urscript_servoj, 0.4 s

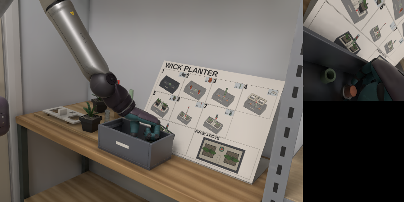R joints -6 60 -39 112 4 -16 28, 467 -282 33, -11 -24 -96, 74 -67 9, 19, tips 15 23 124, 15 70 126, 7 43 70, -10 41 61, -21 39 56. Torso joints 773. Base. Camera -313 -588 410, 90 35 -26, 38 -92 7
servoj([-0.1089, 1.0481, -0.6725, 1.9622, 0.0619, -0.2868, 0.4897])
rq_move(205)
set_thumb([0.015, 0.023, 0.124])
set_index([0.015, 0.070, 0.126])
set_middle([0.007, 0.043, 0.070])
set_ring([-0.010, 0.041, 0.061])
set_little([-0.021, 0.039, 0.056])
set_torso([0.773])
set_base([0.000, 0.000, 0.0000])

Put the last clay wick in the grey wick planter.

servoj([-0.1104, 1.0215, -0.6789, 1.9695, 0.0517, -0.2727, 0.4833])
rq_move(206)
set_index([0.015, 0.071, 0.125])
set_middle([0.007, 0.044, 0.074])
set_ring([-0.010, 0.041, 0.066])
set_little([-0.021, 0.039, 0.059])
